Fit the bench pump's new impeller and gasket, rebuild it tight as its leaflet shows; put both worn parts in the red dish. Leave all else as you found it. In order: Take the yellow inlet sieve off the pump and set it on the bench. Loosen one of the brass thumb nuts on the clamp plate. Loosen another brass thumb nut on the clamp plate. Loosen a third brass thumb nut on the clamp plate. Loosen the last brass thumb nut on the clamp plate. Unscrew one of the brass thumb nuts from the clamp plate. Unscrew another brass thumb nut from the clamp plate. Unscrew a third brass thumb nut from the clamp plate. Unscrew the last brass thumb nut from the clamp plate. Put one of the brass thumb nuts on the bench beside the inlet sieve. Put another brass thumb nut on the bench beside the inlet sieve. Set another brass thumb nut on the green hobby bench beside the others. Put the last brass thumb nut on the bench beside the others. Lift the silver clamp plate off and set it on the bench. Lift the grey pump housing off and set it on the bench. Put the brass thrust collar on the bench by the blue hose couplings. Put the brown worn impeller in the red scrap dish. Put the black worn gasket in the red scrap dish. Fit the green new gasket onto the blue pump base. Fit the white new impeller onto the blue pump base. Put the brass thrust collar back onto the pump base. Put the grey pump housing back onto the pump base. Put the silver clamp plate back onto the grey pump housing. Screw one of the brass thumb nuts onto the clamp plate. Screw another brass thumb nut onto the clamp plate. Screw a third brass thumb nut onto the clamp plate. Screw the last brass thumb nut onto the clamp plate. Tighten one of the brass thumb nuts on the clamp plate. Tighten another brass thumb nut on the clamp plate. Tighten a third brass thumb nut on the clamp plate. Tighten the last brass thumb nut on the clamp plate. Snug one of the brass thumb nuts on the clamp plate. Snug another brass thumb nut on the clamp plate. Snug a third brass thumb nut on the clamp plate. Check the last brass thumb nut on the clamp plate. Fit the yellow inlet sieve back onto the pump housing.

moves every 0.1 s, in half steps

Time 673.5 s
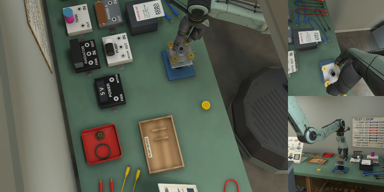C570 R533854431466584458551554567080t519507649i530605650m509607650r486548580e624802420

R493514515496578500500
R495512516496578500500i503517498
R498512518498578500500
R501510516498568500500
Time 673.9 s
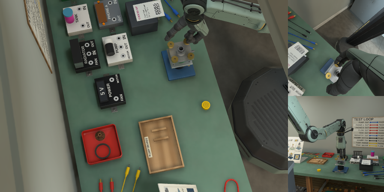C570 R531854436447584487581554522080t519507649i531606649m508606650r486548580e621800420

R501500510498540500500
R504494504i503515498
R504496502i502511499
Ri499492501
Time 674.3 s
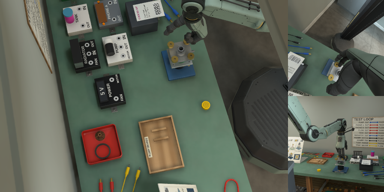C570 R531853437446584496584554507088t519507649i534622648m508606650r486548580e620799421

Ri497486502
Ri498486501
Ri499493501
R500500500
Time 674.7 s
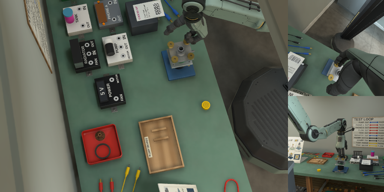C570 R531853437446584496584554507080t519507649i531606650m508606650r486548580e621799421

hold
hold
R501500494500468500500
R501502486500434500500
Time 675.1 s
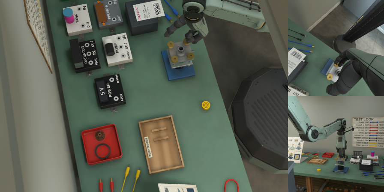C570 R531853436447584486581554522080t519507649i531606650m508606650r486548580e621800421

R503504484500424500500
R505502486500424500500
R509500487500424500500
R509500487500426500500
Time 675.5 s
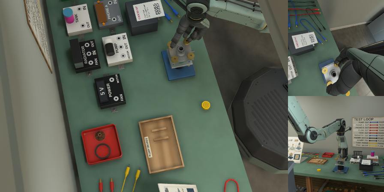C570 R533853432464584459555554563080t519507649i531606650m508606650r486548580e624801420

R511502489500426500500
R513500491500426500500
R513500493500426502500
R512500495500428502500
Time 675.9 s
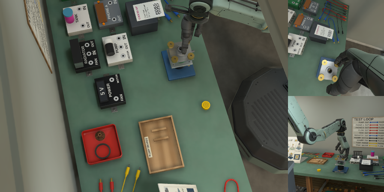C570 R537854429492584446512554583080t519507649i531606650m508606650r486548580e626802420

R514500497500428500500
R516500499500426500500
R514500501500426500500
R514500503500428500500
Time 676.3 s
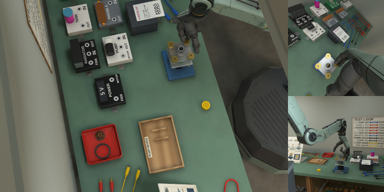C570 R541854429523584451465554576080t519507649i531606650m508606650r486548580e627803421

R514500505500428500500
R513500507500426500500
R511498509500426500500
R511500511500424500500
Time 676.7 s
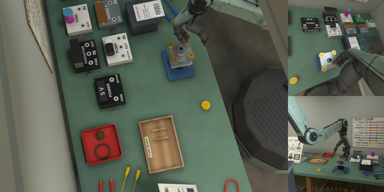C570 R545853432546584471429554545080t519507649i531606650m508606650r486548580e626802422

R509500511500424500500
R507500513500424500500
R507500515500424500500
R503500514500424500500
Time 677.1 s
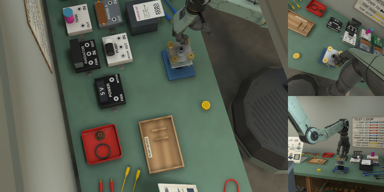C570 R547854436554584502416554497080t519507649i531606650m508606650r486548580e625801423

R499500516500424500500
R499500516500422500500
R497500516500422500500
R493500513500422500500
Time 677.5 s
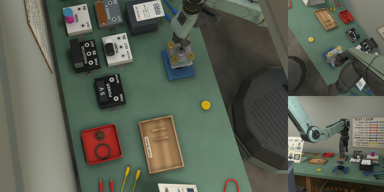C570 R546854441544584533432555450080t519507649i531606650m508606650r486548580e622800424

R491498513500422500500
R489498511500422500500
R489500509500422500500
R487500507500422498500
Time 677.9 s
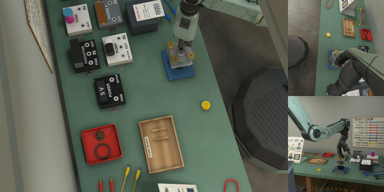C570 R542854445517584552473555421080t519507649i531606650m508606650r486548580e620799424

R486500505500422498500
R484500503500422500500
R484500501500422500500
R486498499500422500500
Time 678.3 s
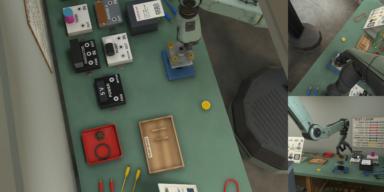C570 R537853445484584552524555420080t519507649i531606650m508606650r486548580e618798423

R486500497500422500500
R486500495500422500500
R487500493500422500500
R487500489500422500500
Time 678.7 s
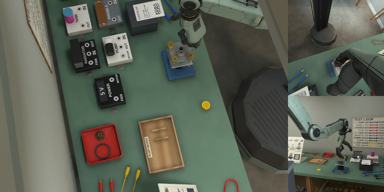C570 R533854443457584534565555448080t519507649i531606650m508606650r486548580e619798422

R491504489500434500500
R494512495502466500500
R500514502502504500500
R505514507500544500500
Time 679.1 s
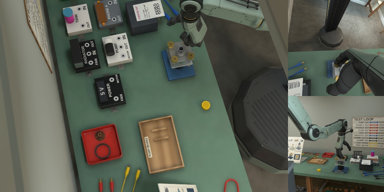C570 R533855442453584527573555458078t519507649i531602650m508605650r486548580e619798421

R507512511500570500500
R509510513500580500500i500505499
R511510509502582502500i500507499
R513508507502582502500m500501501
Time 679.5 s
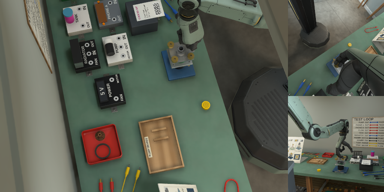C570 R536855444476584549537554425077t519507649i531602650m508604649r486548580e618797423

R516508505502582502500i500508500
R516508503502582502500i500508500m501502501
R516510501502582500500i500509500
R516510497502582500500m501502500
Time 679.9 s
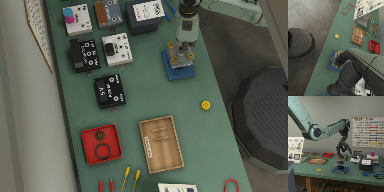C570 R541855445509584553487554417078t519507649i531603650m509605650r486548580e618797424

R515510493502580500500i500509500
R513510491502580500500i500510500m500503500
R511510489502582500500
R511510489502582500500i501512499
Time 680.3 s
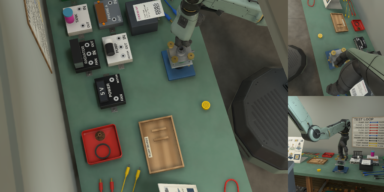C570 R545855442538584539442554439077t519507649i530602650m509605650r486548580e620799424

R509510487502582500500i501513499
R505510486502582498500i501514499
R503510484502580498500m499503501
R501510484502580498500i501515499
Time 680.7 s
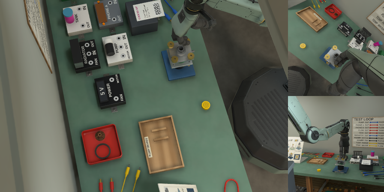C570 R547855438553584510417554483078t519507649i530603650m508605650r486548580e623801424

R499510484500580498500i501515498m499503500
R495512484500580498500i501515498
R493512485502580498500i502515498
R491510487502578498500i502516498
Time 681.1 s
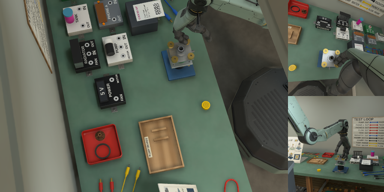C570 R546855433549585479422553533079t519507649i530603650m508606650r486548580e626802423

R491510487500578498500
R489510489498578498500i502516498
R487512491498578498500i502516498
R485512493498576496500
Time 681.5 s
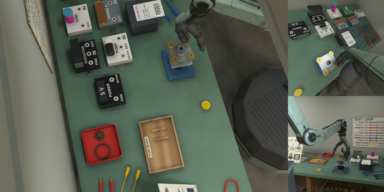C570 R543855430528585455453553570080t519507649i530605650m508607650r486548580e628803422

R484512495498576496500
R484512499498576498500i503516499
R484512501498576498500m501501501
R484512501498576498500i503516498
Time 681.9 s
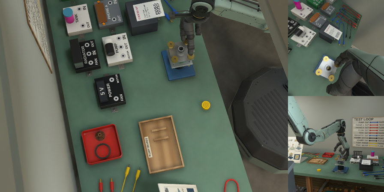C570 R538854429499584446499554584080t519507649i530605650m508607650r486548580e627803421

R486512505498574498500
R485514507498574498500
R485514509496576498500i503516498m500500499
R487512511496576500500
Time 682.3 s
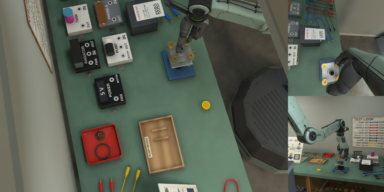C570 R534854430471584455545554571080t519507649i531606650m508607650r486548580e625802420

R491514513498578500500
R491514515498578500500m500499500
R493514515498578500500
R497514516498578500500
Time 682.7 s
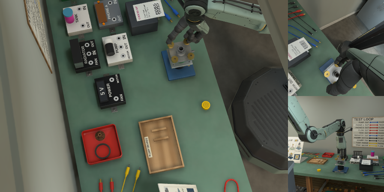C570 R531854434450584479577554535080t519507649i531606650m508606650r486548580e622800420

R498514518498578502500i503515498
R501506514498556502500
R501496506498526500500
R502494504
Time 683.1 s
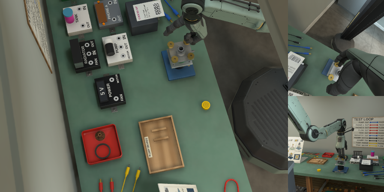C570 R531854437446584496584554508086t519507649i533618648m508606650r486548580e620799420

R502496502i500501500
R502498500498500502500i498489502
Ri497487502
R500500500i498490501
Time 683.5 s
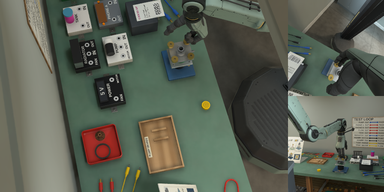C570 R531853437446584495583555507081t519507649i531609650m508606650r486548580e621799421

R500500496500480500500
R501502490500448500500
R501502486500430500500
R505502486500424500500
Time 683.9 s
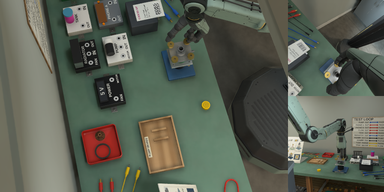C570 R531853434452584474574555540080t519507649i531606650m508606650r486548580e622800420

R507502487500424500500
R509500487500424500500
R511500489500426500500
R511502491500426500500
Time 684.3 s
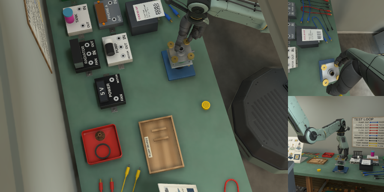C570 R534854431471584454545554571080t519507649i531606650m508606650r486548580e625802420

R513500491500426502500
R513500493500428502500
R514500497500428500500
R516500499500426500500
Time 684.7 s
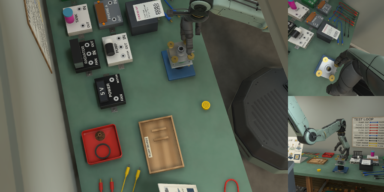C570 R539854429505584446493555584080t519507649i531606650m508606650r486548580e626803421

R516500499500426500500
R514500501500428500500
R514500503500428500500
R513500507500426500500
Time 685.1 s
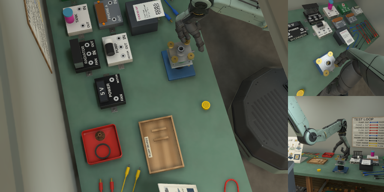C570 R543854430534584457449555566080t519507649i531606650m508606650r486548580e627803422

R511500509500426500500
R511500511500426500500
R511500511500424500500
R507500513500424500500
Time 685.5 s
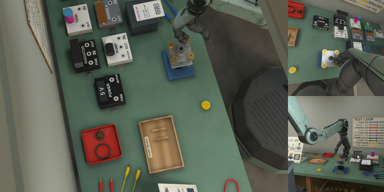C570 R546854434552584483421555527080t519507649i531606650m508606650r486548580e626802423

R505500514500424500500
R505498514500424500500
R501498514500424500500
R499500516500422500500
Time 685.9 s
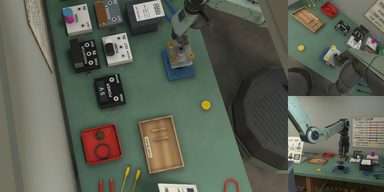C570 R547854438552584515419555478080t519507649i531606650m508606650r486548580e624801424

R497500516498422500500
R495500514498422500500
R493500513500422500500
R491500513500422500500
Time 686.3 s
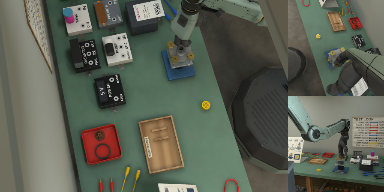C570 R545854443534584542447554435080t519507649i531606650m508606650r486548580e621799424

R489500509500422500500
R487500507500422500500
R485500507500422500500
R486500505500422500500
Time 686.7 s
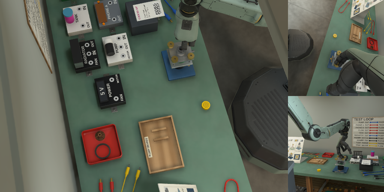C570 R540854445504584554493554416080t519507649i531606650m508606650r486548580e619798424

R484498503500422500500
R484498499500422500500
R484500497500422500500
R486500495502422500500
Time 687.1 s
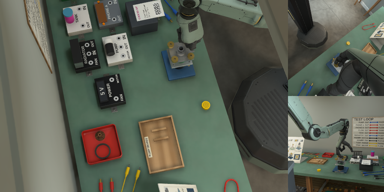C570 R535854444472584547543555428080t519507649i531606650m508606650r486548580e618798423

R487500493502422500500
R489500491500422500500
R489500489500426498500
R493508493500452498500
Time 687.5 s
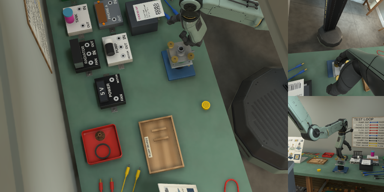C570 R532854441452584525575554462080t519507649i531606650m508606650r486548580e619798422

R498516498500488500500
R504514504500530502500
R507512509502562502500
R507510513500578500500i500505500
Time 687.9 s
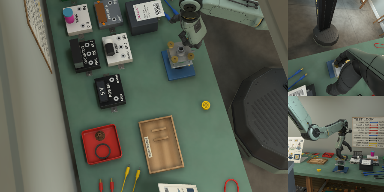C570 R534855443460584537562554443077t519507649i530601650m508605649r486548580e618798422

R509510511500582500500i501506500
R513508507502582502500i501507500
R516508505502580502500i501508500
R516508503502580502500i501509500m499502501
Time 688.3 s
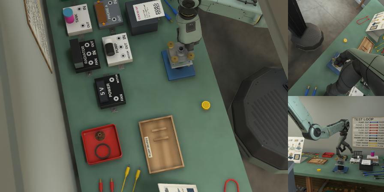C570 R538855445489584553518554418077t519507649i530602650m509605649r486548580e618797423

R516510501502582502500i501509499
R516510497500582500500i501510499
R514510495500582500500i501511499m499502501
R515510491502582500500
